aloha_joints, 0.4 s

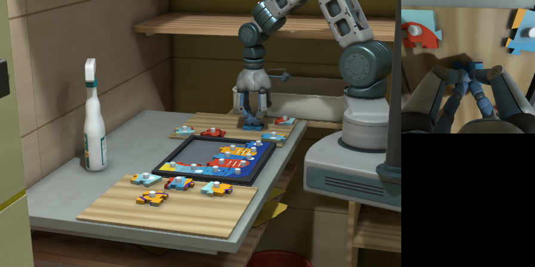R joints 63 -58 23 113 1 44 -68, 494 -189 40, 0 -1 -100, 47 88 -1, 8, tips 0 -13 157, 14 0 158, 0 14 157, -13 0 157. Torso joints 550. Base. Camera -466 1528 614, 53 -79 -30, -83 -55 -2
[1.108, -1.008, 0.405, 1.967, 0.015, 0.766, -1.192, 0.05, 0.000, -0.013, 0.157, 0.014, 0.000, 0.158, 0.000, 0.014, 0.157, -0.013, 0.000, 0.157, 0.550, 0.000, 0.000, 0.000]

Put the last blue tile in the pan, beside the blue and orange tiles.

[1.108, -1.001, 0.405, 1.960, 0.003, 0.777, -1.191, 0.14, 0.000, -0.022, 0.157, 0.022, 0.000, 0.158, 0.000, 0.021, 0.157, -0.021, 0.000, 0.157, 0.550, 0.000, 0.000, 0.000]
